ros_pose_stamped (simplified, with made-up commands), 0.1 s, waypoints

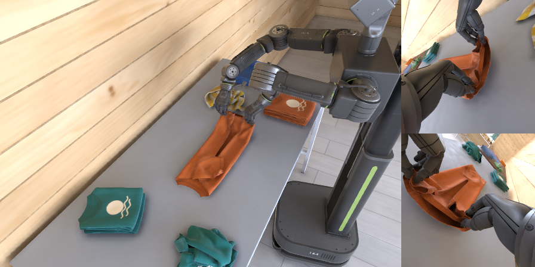R 562 -51 73, 0 0 -100, 16 99 0, 0, tips 13 33 105, 18 45 106, 4 45 105, -11 39 102, -23 41 92. L 429 -23 72, 0 0 -100, -87 -50 0, 0, tips 11 -34 105, 17 -44 106, 3 -46 106, -11 -38 103, -24 -40 92. Base. Camera 334 1044 981, 23 -69 -68, -96 -27 -5
right_pose: {position: {x: 0.5620, y: -0.0513, z: 0.0729}, orientation: {x: -0.078, y: -0.997, z: -0.002, w: 0.002}}
right_gripper: {position: 0.0000}
right_thumb: {thumb_x: 0.0126, thumb_y: 0.0330, thumb_z: 0.1052}
right_index: {index_x: 0.0179, index_y: 0.0451, index_z: 0.1056}
right_middle: {middle_x: 0.0037, middle_y: 0.0452, middle_z: 0.1051}
right_ring: {ring_x: -0.0106, ring_y: 0.0389, ring_z: 0.1021}
right_little: {little_x: -0.0229, little_y: 0.0405, little_z: 0.0918}
left_pose: {position: {x: 0.4293, y: -0.0233, z: 0.0722}, orientation: {x: 0.866, y: -0.499, z: -0.001, w: 0.000}}
left_gripper: {position: 0.0000}
left_thumb: {thumb_x: 0.0113, thumb_y: -0.0342, thumb_z: 0.1051}
left_index: {index_x: 0.0173, index_y: -0.0440, index_z: 0.1059}
left_middle: {middle_x: 0.0033, middle_y: -0.0456, middle_z: 0.1057}
left_ring: {ring_x: -0.0106, ring_y: -0.0385, ring_z: 0.1027}
left_little: {little_x: -0.0236, little_y: -0.0400, little_z: 0.0916}
base: {forward: 0.0000, left: 0.0000, turn_left: 0.000}

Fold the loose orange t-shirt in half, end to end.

right_pose: {position: {x: 0.5665, y: -0.0396, z: 0.0910}, orientation: {x: -0.081, y: -0.997, z: -0.003, w: 0.000}}
right_thumb: {thumb_x: 0.0168, thumb_y: 0.0677, thumb_z: 0.0857}
right_index: {index_x: 0.0158, index_y: 0.0277, index_z: 0.0966}
right_middle: {middle_x: 0.0041, middle_y: 0.0357, middle_z: 0.1003}
right_ring: {ring_x: -0.0104, ring_y: 0.0396, ring_z: 0.1025}
right_little: {little_x: -0.0236, little_y: 0.0409, little_z: 0.0917}
left_pose: {position: {x: 0.4326, y: -0.0111, z: 0.0919}, orientation: {x: 0.866, y: -0.499, z: -0.003, w: -0.001}}
left_thumb: {thumb_x: 0.0174, thumb_y: -0.0691, thumb_z: 0.0852}
left_index: {index_x: 0.0161, index_y: -0.0249, index_z: 0.0966}
left_middle: {middle_x: 0.0037, middle_y: -0.0360, middle_z: 0.1001}
left_ring: {ring_x: -0.0106, ring_y: -0.0386, ring_z: 0.1022}
left_little: {little_x: -0.0235, little_y: -0.0406, little_z: 0.0915}
base: {forward: 0.0000, left: -0.0001, turn_left: 0.000}
